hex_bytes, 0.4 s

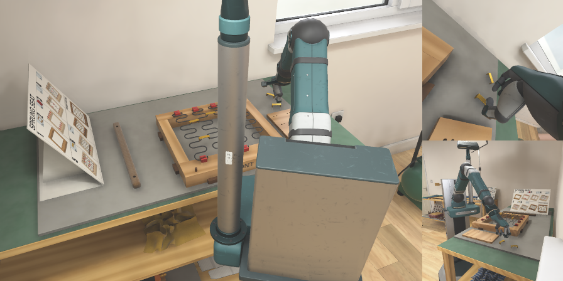R 264 780 1302, 10 99 5, -5 -5 100, 10, tips 18 29 107, 18 65 107, 6 44 75. Base. Camera 830, -1 61 79, 100 1 0

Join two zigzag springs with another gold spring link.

81D7F093D7F87E27DDE48800800800800800800800800800800800800
